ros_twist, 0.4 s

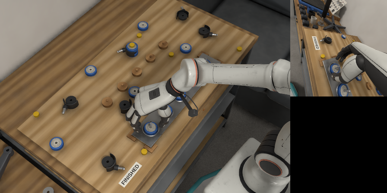R 459 158 70, 1 0 -100, 66 76 1, 61, tips 21 26 177, 34 108 178, 9 108 178, -14 57 91, -30 56 82. Base. Camera 5 650 1190, 40 -41 -82, -72 -69 -1

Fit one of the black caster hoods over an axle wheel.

twist: {linear: {x: 0.017, y: 0.192, z: 0.060}, angular: {x: 0.00, y: 0.01, z: 0.31}}
gripper: {position: 0.062}
thumb: {thumb_x: 0.000, thumb_y: 0.000, thumb_z: 0.000}
index: {index_x: 0.000, index_y: 0.000, index_z: 0.000}
middle: {middle_x: 0.000, middle_y: 0.000, middle_z: 0.000}
ring: {ring_x: 0.000, ring_y: 0.000, ring_z: 0.004}
little: {little_x: 0.000, little_y: 0.002, little_z: 0.004}
cmd_vel: {linear: {x: 0.000, y: 0.000}, angular: {z: 0.000}}
